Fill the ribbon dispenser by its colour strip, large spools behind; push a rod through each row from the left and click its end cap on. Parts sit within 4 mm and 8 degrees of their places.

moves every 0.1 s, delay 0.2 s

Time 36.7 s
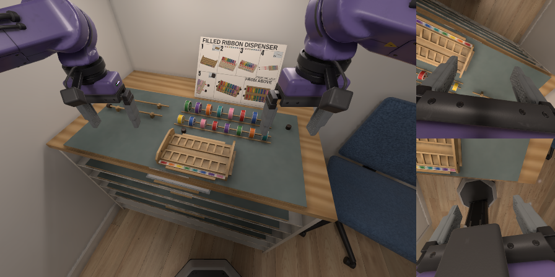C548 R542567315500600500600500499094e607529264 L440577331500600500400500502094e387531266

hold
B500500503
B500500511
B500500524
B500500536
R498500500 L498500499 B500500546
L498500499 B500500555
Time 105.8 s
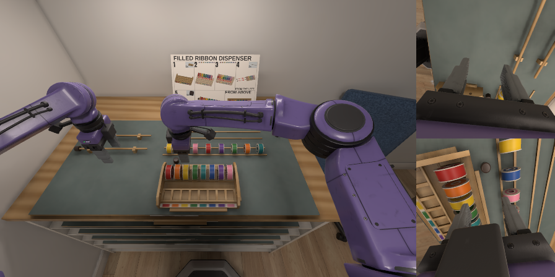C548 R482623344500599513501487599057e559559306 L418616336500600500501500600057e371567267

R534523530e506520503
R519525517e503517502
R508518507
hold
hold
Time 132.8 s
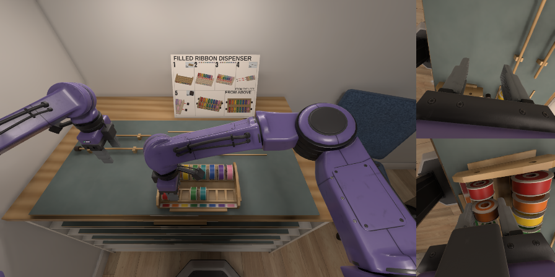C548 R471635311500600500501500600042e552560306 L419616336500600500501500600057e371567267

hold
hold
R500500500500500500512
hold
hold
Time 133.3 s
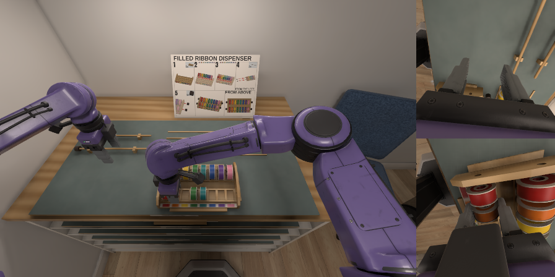C548 R471640310500600500501500600042e552561306 L418616336500600500501500600057e371567267

hold
R501497500
R501483500
R501467501e505484497
R506451507e511476495
R513446515500500500503e517476495
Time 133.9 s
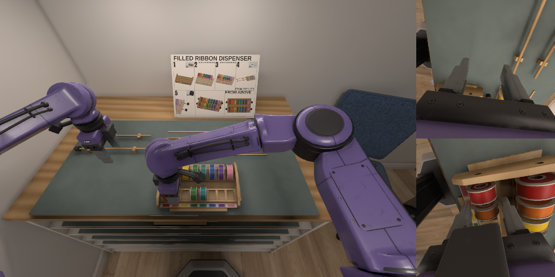C548 R471639310500600500501500600054e552561306 L419616336500600500501500600057e371567267

R525458530e526484497
R536475543e532495499
R544490552e535505501
R547497556e534510501
R548500557e531511500
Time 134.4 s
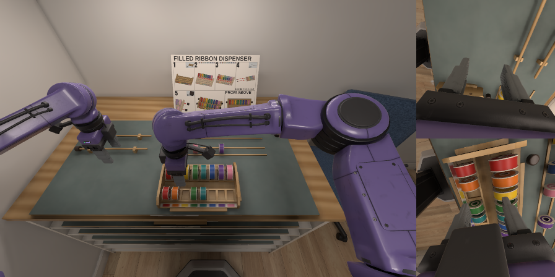C548 R480621321500600500501500600057e560553305 L419616336500600500501500600057e371567267

R548500557e528511499
R548500556e523510499
R547501556e518512500
R546508554e514516501
R542516550e509518502
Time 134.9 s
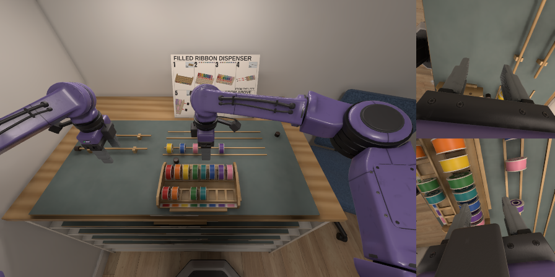C548 R499620344500600500501500600057e573557304 L419616336500600500501500600057e371567267

R531526536e505520503
R518530521e502519503
R507524509
R502514503
hold
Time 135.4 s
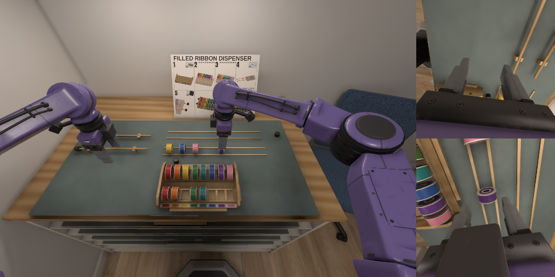C548 R513629359500600499501501600057e576565305 L418616336500600500501500600057e371567267

hold
hold
hold
R500511500
R500522500
R500528500
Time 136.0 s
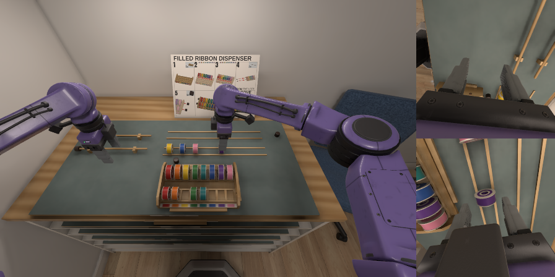C548 R513631360500600500501500600057e576567305 L418616336500600500501500600057e371567267

R500526500
R500520500
R499514499e499509501
R500508499e501507500
hold
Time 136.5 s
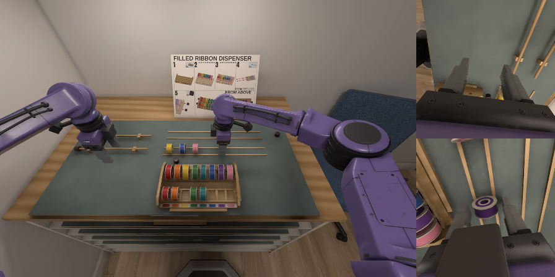C548 R513641360500600500502500600057e576570306 L418616336500600500501500600057e371567267

hold
hold
R500500500500500500460
R500500500500500500460
R500500500500500500460
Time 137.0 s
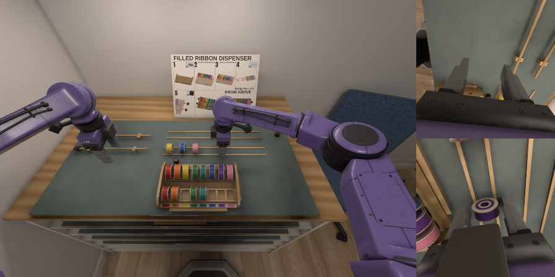C548 R513642360500600500501500600057e576572306 L418616336500600500501500600057e371567267

R500500500500500500490
R500497500500500500490
R500484500500500500490
R500470500
R500462500
R500463499e502485498
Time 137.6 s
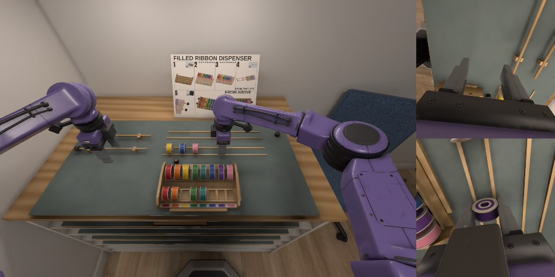C548 R513640360500600500501500600042e576571306 L418616336500600500501500600057e371567267

R500474499e500489499
Re501496499
hold
hold
hold
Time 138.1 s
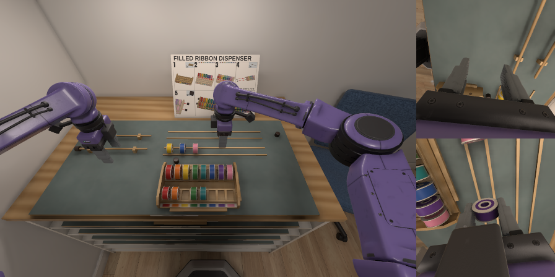C548 R513628360500600500501500600042e577565305 L419616336500600500501500600057e371567267

R500489487
R499480472
R498477452
R497482437e527480487
R497490428e526484487
R497496424e524486487
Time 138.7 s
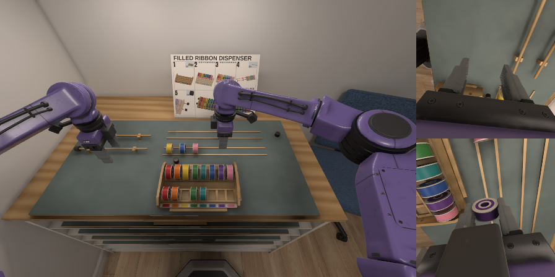C548 R513624353500600501502499600042e581561303 L418616336500600500501500600057e371567267

R497499423e520487488
R497505424e515489490
R497521435e509501496
R498538450
R499545469
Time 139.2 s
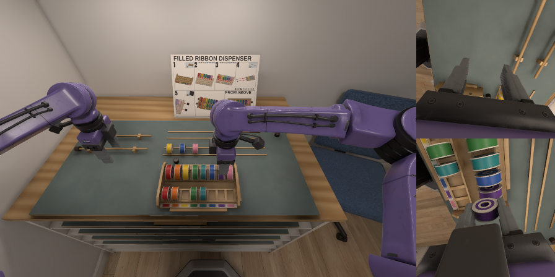C548 R511621326500600501502499600042e590555298 L418616336500600500501500600057e371567267

R499542485
R500532494
R500523497
hold
R500506500
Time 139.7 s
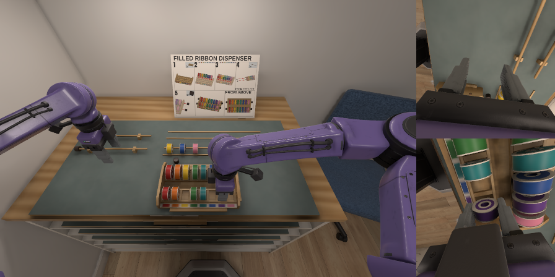C548 R510637310500600500502500600042e590560299 L418616336500600500501500600057e371567267

R500502500
hold
hold
R500501500500500500512
hold
hold
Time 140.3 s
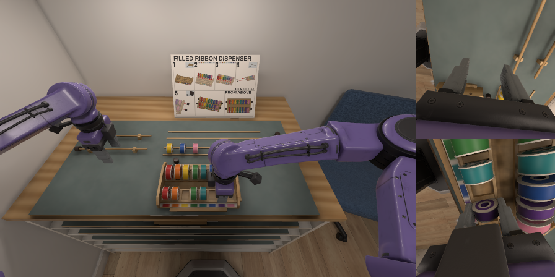C548 R510640310500600500501500600042e590562300 L418616336500600500501500600057e371567267

hold
R501489501e503498498 L508502503
R502471501e504489495 L521506510
R512458506e515482488 L537510517
R530454514e529482479 L550514523
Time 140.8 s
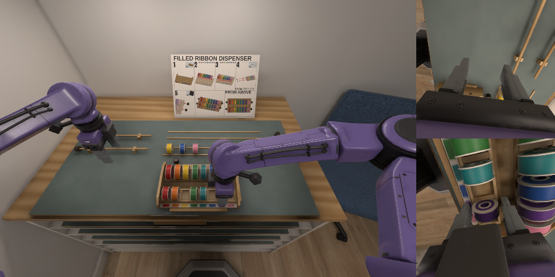C548 R510639310500600500501500600054e590562299 L419616336500600500501500600057e371567267

R549461523499500500503e542489471 L559516527e532498547
R563471529e549499465 L563517528e537500549
R571480532e548506463 L565517529e542502547
R574485534e544510462 L564518529e546502546
R575486534e539511463 L563518529e550504542
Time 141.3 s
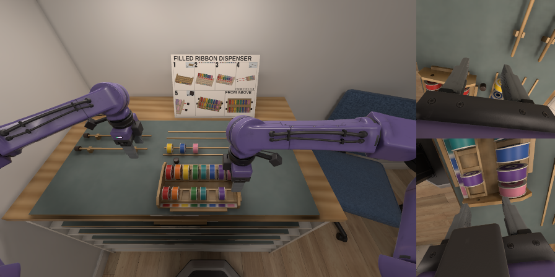C548 R523623316500600500502500600057e602557291 L438621345500600499501501600057e381565283

R575486534e532510466 L563518529e553506539
R570488531e525509471 L559516526e551508533
R560490527e518508478 L550513522501500500500
R543493519 L536510516
R525496511
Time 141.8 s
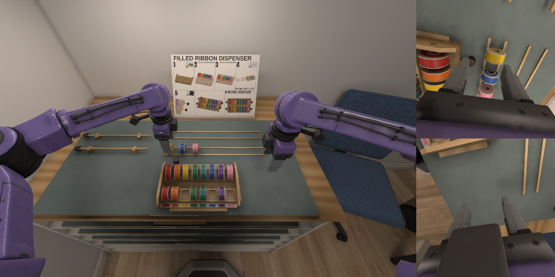C548 R553617329499600500501500600057e618561276 L463628356500600499501501600057e402567300

L508502504
hold
hold
hold
hold
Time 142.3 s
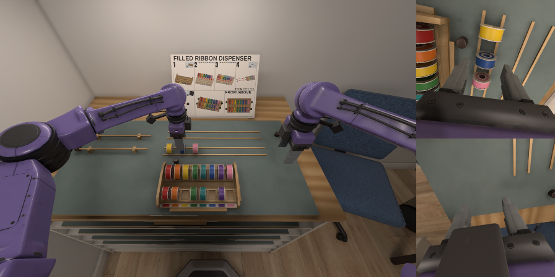C548 R564615334500600499501501600057e620562272 L473631360500600500501500600057e411568304

L500512500
L500523500
L500528500
L500526500
L500520500
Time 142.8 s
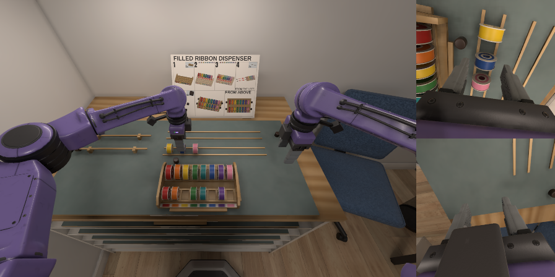C548 R564615334500600500501500600057e620562272 L473634360500600500501500600057e411570305

L500514499
L500508499
hold
hold
hold
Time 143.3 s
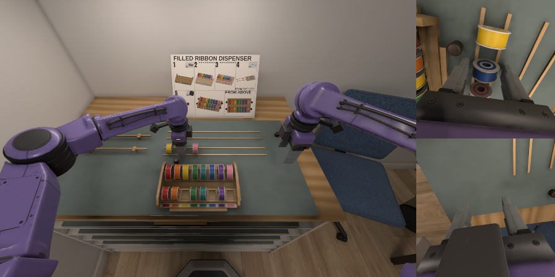C548 R564616334500600500501500600057e620562272 L473642360500600500501500600057e411573305

L500500500500500500460
L500500500500500500460
L500500500500500500460
L500500500500500500490
L500497500500500500490
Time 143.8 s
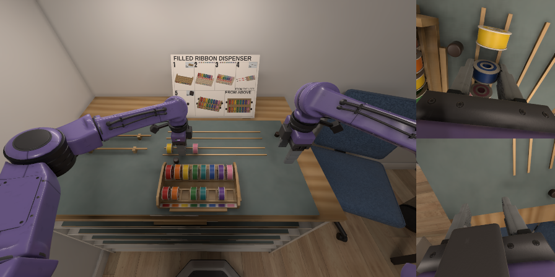C548 R564616334500600500501500600057e620562272 L473642360500600500501500600042e411573305

L500484500500500500490e498497499
L500470500
L500462500
L500463499
L500474500
hold
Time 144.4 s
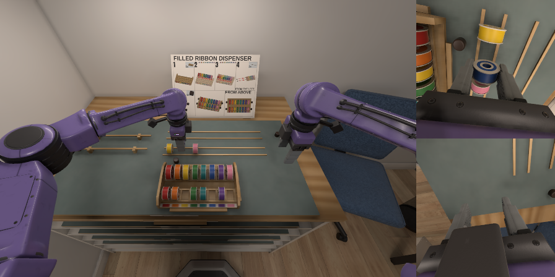C548 R564616334500600500501500600057e620562272 L473633360500600500501500600042e411570305

hold
hold
hold
hold
L505484491
L511470482e495485495
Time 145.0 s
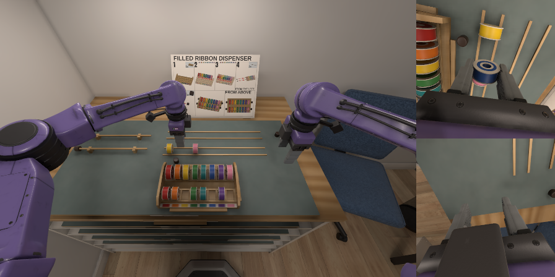C548 R564616334500600500501500600057e620562272 L473629360500600500501500600042e411567304

L521463467e497479495
L530467453e499478495
L537478443e502479496
L541489438e507482498
L543496436e512484500
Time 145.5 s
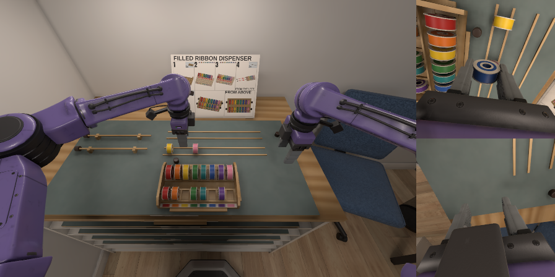C548 R564615334500600499501501600057e620562272 L478619352500600500501499600042e410561303

L544500435e517486502
L542507435e520489504
L539516437e522495506
L528535448e519507508
L517551461e512519509
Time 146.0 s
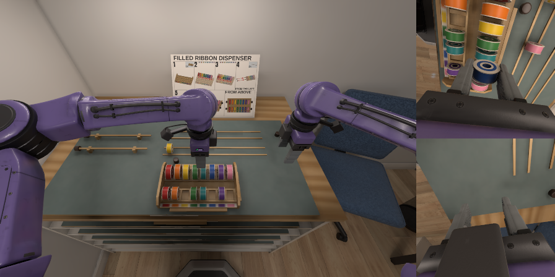C548 R564615334500600499501501600057e620562272 L495616326500600501501499600042e415554303

L507555475e508526509
L503547485
L501534492
L500523495
L500514498
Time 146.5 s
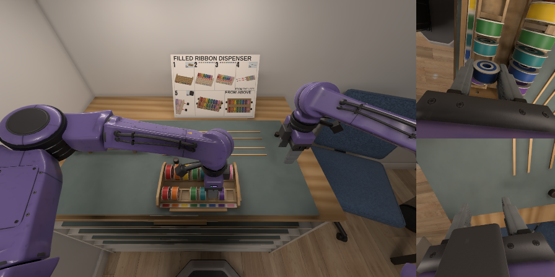C548 R564616334500600500501500600057e620562272 L502632311499600500501500600042e421560306

hold
hold
hold
hold
L500500500500500500512
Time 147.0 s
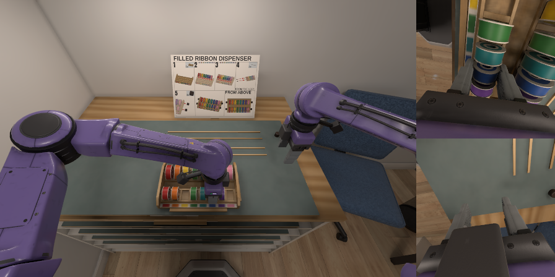C548 R564616334500600500501500600057e620562272 L502640310500600500501500600042e421563307

hold
hold
hold
L500491500
L500475500e497489497
L498458505
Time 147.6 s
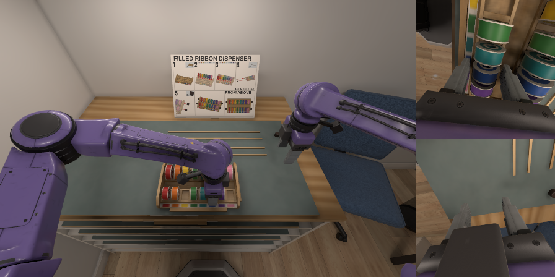C548 R564616334500600500501500600057e620562272 L502640310500600500501500600054e421563307

L495446513
L490451528500500500503e490480492
L484467545e488493495
L480484559e491506499
L477494567e494511501
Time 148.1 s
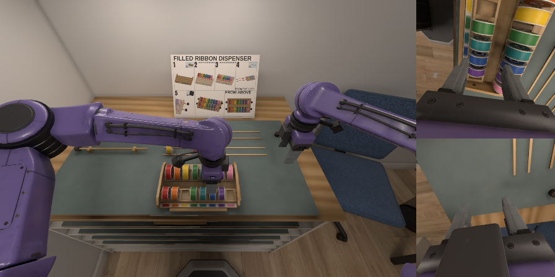C548 R564615334500600500501500600057e620562273 L501625314500600500501500600058e419556305

L476498570e499513503
L476500570e503513504
L476504568e508515506
L477512566e512519507
L481522554
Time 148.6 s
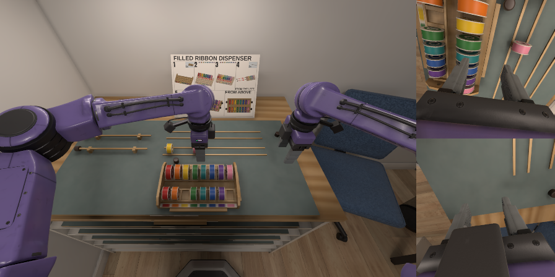C548 R564615334500600500501500600057e620562272 L492620342500600499501501600057e417559305

L487531536
L494530518
L498520507
hold
hold
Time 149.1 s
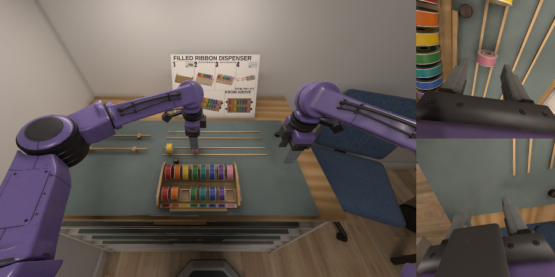C548 R564615334500600500501500600057e620562272 L486629360500600499501501600057e421567307

L500501500
hold
L500502500
L500512500
L500522500
L499527500e498516500
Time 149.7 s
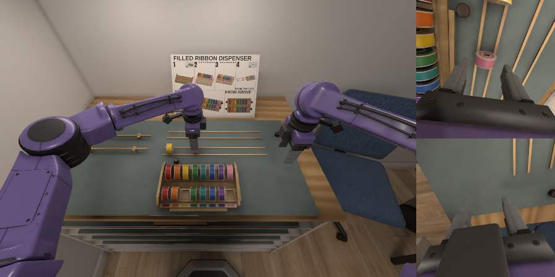C548 R564615334500600500501500600057e620562272 L486631360500600500501500600057e421568307

L499526500
L500520500
L500514500
L500508500
hold
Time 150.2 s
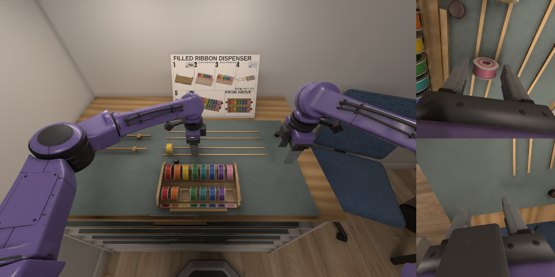C548 R564616334500600500501500600057e620562272 L486640360500600499501501600057e422573308

hold
hold
L500500499500500500460
L500500499500500500460
L500500499500500500460
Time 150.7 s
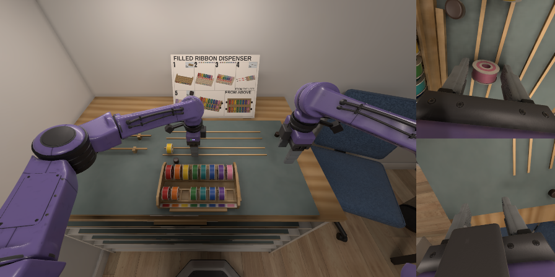C548 R564616334500600500501500600057e620562272 L486642360500600500501500600057e422574308

L500500500501500500490
L500497500500500500490
L500484500500500500490
L500470500
L500462500e498481498
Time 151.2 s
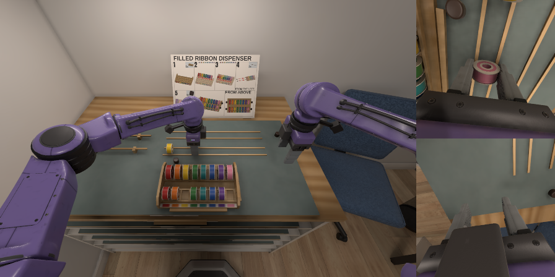C548 R564616334500600500501500600057e620562272 L486642360500600500501500600042e421574308

L500463499e498484498
L500474500
hold
L500495500
hold
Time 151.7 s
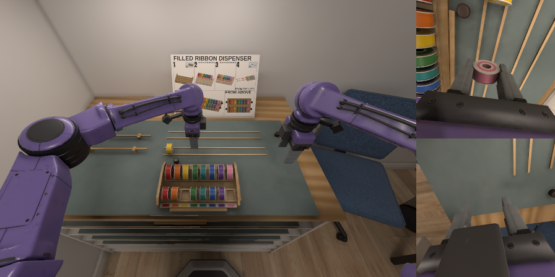C548 R564615334500600500501500600057e620562273 L486630360500600500501500600042e421568307

hold
hold
L505484493
L511468484
L522459468e500474495
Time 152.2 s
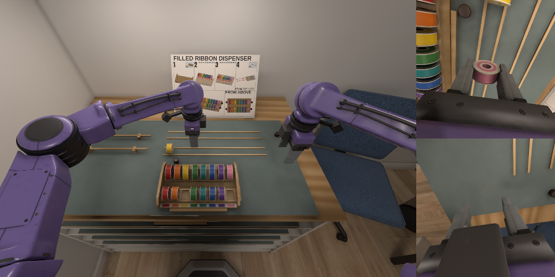C548 R564616334500600500501500600057e620562272 L486628360500600500501500600042e421567307

L531462454e503474495
L540474443e508477496
L545486438e514481498
L547496434e520483499
L548501433e524486500
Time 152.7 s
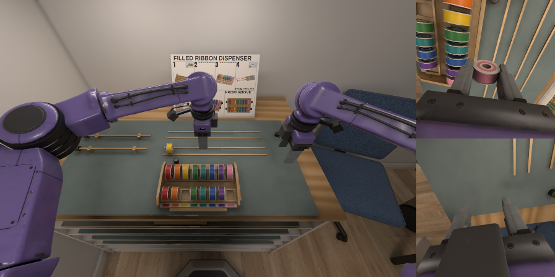C548 R564615334500600500501500600057e620562273 L497615345500600501501499600042e422558306

L546508433e528491501
L542518436
L530538448
L517555462e516521507
L507558477e509528508
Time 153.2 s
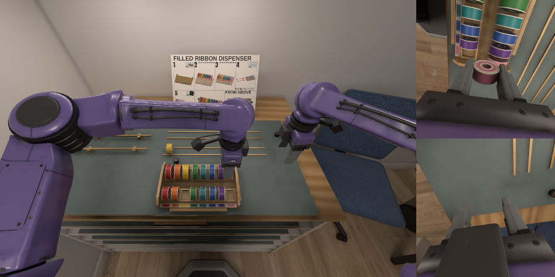C548 R564616334500600500501500600057e620562273 L515617318499600500501500600042e431553306

L502551486e505528507
L501536493
L500525496
L500514498
hold
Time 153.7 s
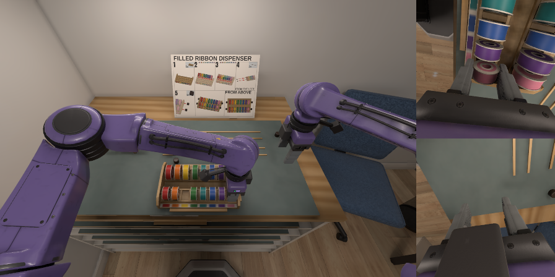C548 R564616334500600500501500600057e620562272 L518636310500600500501500600042e437561308

hold
hold
L500501500500500500512
hold
L500497500
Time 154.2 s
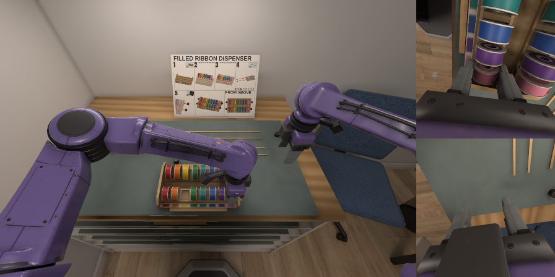C548 R564616334500600500501500600057e620562272 L518640309500600500501500600047e437563308

L500481500
L498464502e493481496
L486454512e482477494
L472455523500500500503e469481493
L457468536e458491493
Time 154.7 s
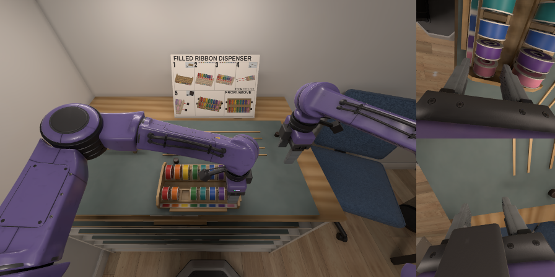C548 R564616334500600500501500600057e620562272 L517633310500600500501500600054e436560308

L446482545e453499492
L440494550e453508492
L438499552e454510490
L438500552e460512490
L438500552e464511489
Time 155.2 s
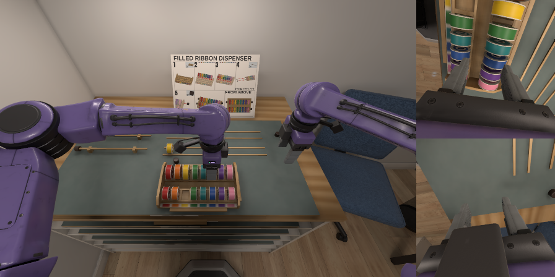C548 R564615334500600500501500600057e620562272 L499623326501600500501500600057e420557305

L437500552e469510489
L437501552e473513490
L438503552
L441507549
L454518538
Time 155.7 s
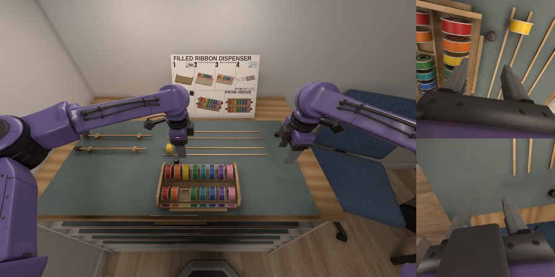C548 R564616334500600500501500600057e620562272 L474623348501600500502500600057e405562301

L470526524
L485523512
hold
hold
L500501500
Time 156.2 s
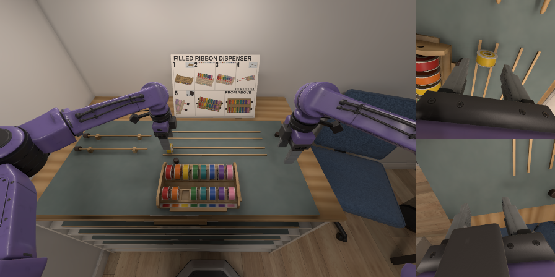C548 R564616334500600500501500600057e621562272 L460630360500600499501501600057e401567300

hold
hold
L500512500e500509501
L501522500e500513501
L501528500e500516501
L500526500
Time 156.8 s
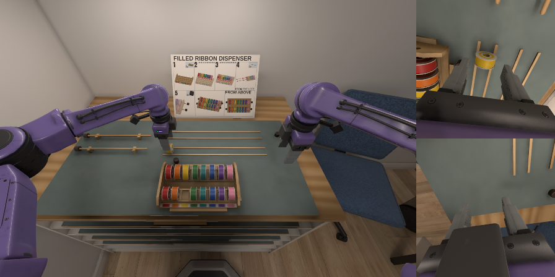C548 R564616334500600500501500600057e620562272 L459631360500600500501500600057e401568300

L500520500
L500514500
hold
L500504500
hold
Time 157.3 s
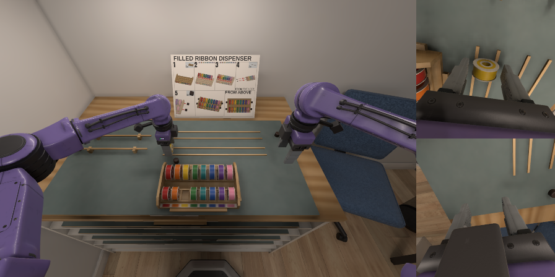C548 R564616334500600500501500600057e620562272 L459641360500600500501500600057e402573301

hold
hold
L500500499500500500460
L500500499500500500460
L500500500500500500460
